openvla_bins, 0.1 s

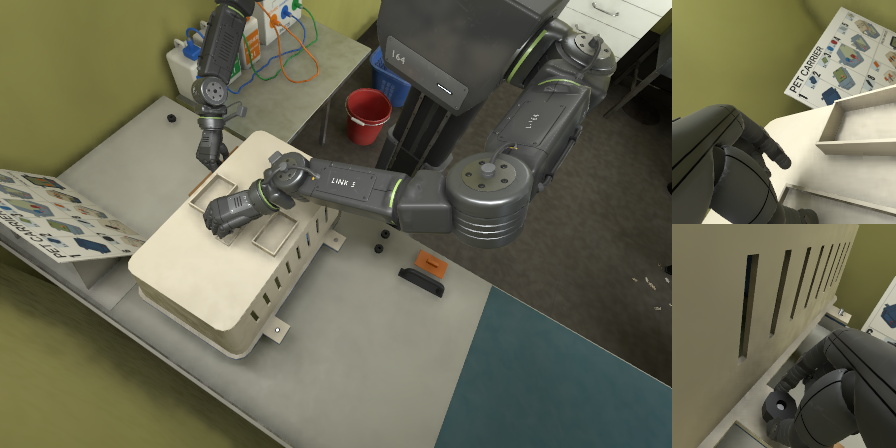R -291 -136 873, 20 61 77, -33 78 -53, 9, tips 7 25 103, 14 55 105, 6 38 52, -9 36 47, -18 35 42. L -223 2 645, -41 48 78, 86 -7 50, 26, tips 13 -10 104, 13 -60 105, 6 -37 62, -8 -34 56, -18 -33 50. Base. Camera 903, 12 -44 -89

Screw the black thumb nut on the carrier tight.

128 128 128 128 128 128 0 121 115 134 126 140 135 128 128 128 128 128 128 128 128 128 129 127 125 128 128 128 108 128 127 128 128 128 128 128 128 128 128 128 128 128 128 128 128 128 128
